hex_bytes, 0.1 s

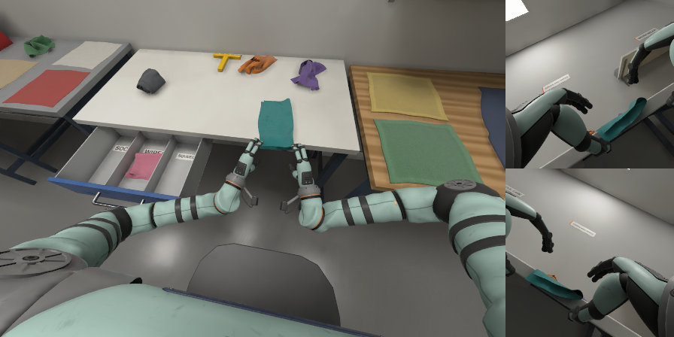R 119 476 317, -22 39 89, 7 -91 42, 61, tips 13 3 104, 17 77 105, 3 77 105. L 7 475 338, 51 39 77, -7 91 -41, 62, tips 12 -2 104, 18 -77 106, 3 -76 105. Base. Head 10 50. Camera 1305, -3 87 50, 100 3 0

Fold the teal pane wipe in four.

7F37E084E76A7FF7C838B8008008008008008008008008007F582D84F8877FF8383B2800800800800800800800800800800800800800800
